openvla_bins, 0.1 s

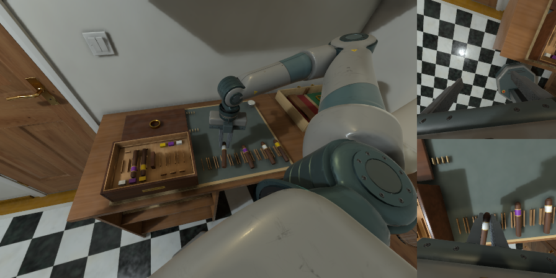R 68 23 650, 0 63 77, 100 5 -4, 18. L -558 175 280, 0 64 77, 80 -46 38, 128. Base. Head -37 50. Camera 1431, 0 -64 -77

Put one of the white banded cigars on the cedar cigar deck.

111 129 120 128 148 152 33 128 128 128 128 128 128 255 128 128 128 128 128
